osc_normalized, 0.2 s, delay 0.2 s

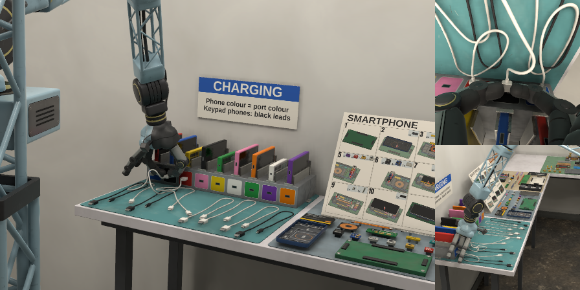R 815 -207 35, 25 -15 -96, 33 94 -6, 8, tips 0 -17 159, 30 126 155, 0 14 161, -30 126 156. Camera -938 -542 495, 97 10 -20, 12 -99 5

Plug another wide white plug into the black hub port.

[-0.003, 0.002, -0.001, 0.000, 0.000, 0.000, 0.87, 0.000, -0.037, 0.022, 0.000, 0.000, 0.000, 0.000, 0.065, 0.031, 0.000, 0.000, 0.000]
